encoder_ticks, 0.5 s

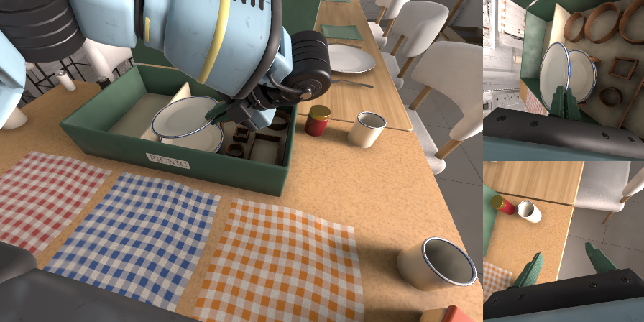R joints 138 65 -78 96 -86 86 8, 591 -376 199, 39 18 -90, 42 -91 0, 81. L joints 152 5 -121 85 -85 111 64, 560 161 120, 11 76 -64, 0 -64 -77, 4. Torso joints 245. Base. Head 14 50. Camera 237 19 389, 62 16 -77, 24 -97 0
3622,2790,1157,3138,1071,3029,2134,81,3778,2108,674,3020,1076,3308,2780,4,245,0,0,2048,2208,2618

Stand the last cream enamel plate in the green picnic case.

3622,2790,1157,3139,1071,3029,2134,81,3763,2104,668,3020,1068,3301,2790,0,245,0,0,2048,2208,2619
